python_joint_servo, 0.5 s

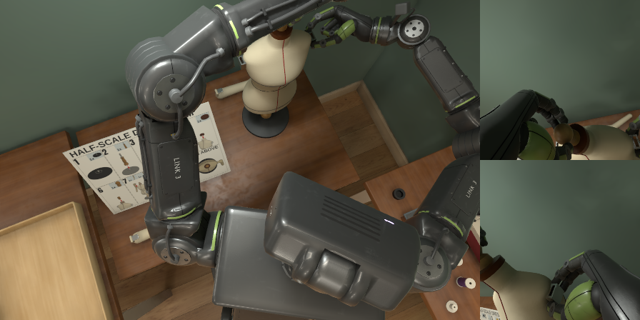R joints 81 35 -75 76 141 -48 14, 548 -8 410, -46 82 -35, 87 50 1, 19, tips 16 28 124, 24 63 125, 6 62 125, -10 43 56, -22 42 51. L joints 145 5 -122 74 112 -98 101, 500 75 541, 0 1 -100, -63 -78 -1, 26, tips 15 -26 124, 24 -67 125, 6 -67 125, -10 -40 65, -21 -39 60. Torso joints 467. Base. Camera 36 95 1109, 25 5 -97, 13 -99 -1
right.servo_j([1.419, 0.619, -1.308, 1.325, 2.456, -0.835, 0.238])
right.gripper.move(0.019)
right.move_thumb(0.016, 0.028, 0.124)
right.move_index(0.024, 0.063, 0.125)
right.move_middle(0.006, 0.062, 0.125)
right.move_ring(-0.010, 0.043, 0.056)
right.move_little(-0.022, 0.042, 0.051)
left.servo_j([2.535, 0.087, -2.121, 1.288, 1.950, -1.711, 1.758])
left.gripper.move(0.026)
left.move_thumb(0.015, -0.026, 0.124)
left.move_index(0.024, -0.067, 0.125)
left.move_middle(0.006, -0.067, 0.125)
left.move_ring(-0.010, -0.040, 0.065)
left.move_little(-0.021, -0.039, 0.060)
torso.move(0.467)
base.move(0.000, 0.000, 0.000)

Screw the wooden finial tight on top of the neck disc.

right.servo_j([1.420, 0.619, -1.308, 1.322, 2.457, -0.838, 0.238])
right.gripper.move(0.005)
right.move_thumb(0.017, 0.042, 0.120)
right.move_index(0.023, 0.058, 0.124)
right.move_middle(0.006, 0.055, 0.122)
right.move_little(-0.021, 0.041, 0.052)
left.servo_j([2.473, 0.438, -1.918, 1.561, 1.823, -1.314, 1.006])
left.gripper.move(0.010)
left.move_thumb(0.016, -0.037, 0.121)
left.move_index(0.023, -0.060, 0.124)
left.move_middle(0.006, -0.061, 0.124)
left.move_ring(-0.010, -0.040, 0.060)
left.move_little(-0.020, -0.040, 0.055)
